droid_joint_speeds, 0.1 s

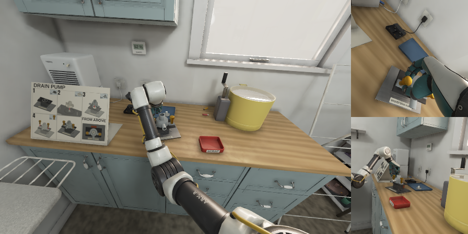R joints 61 -2 84 -14 -103 15, 645 -251 125, 0 1 -100, 94 -35 0, 25, tips 16 27 124, 24 67 125, 6 67 125, -10 40 64, -21 39 58. Torso joints 267. Base. Head -32 28. Camera 121 -51 504, 69 -46 -55, -53 -85 5

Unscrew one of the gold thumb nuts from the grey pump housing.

[0.17, -0.20, -0.57, -0.85, -0.10, 1.22, 0.79, 0.001, -0.015, 0.001, 0.001, -0.019, 0.002, 0.000, 0.009, -0.003, 0.000, 0.000, 0.000, 0.000, 0.000, 0.000, 0.000, 0.000, 0.000, 0.00, 0.00, 0.00]
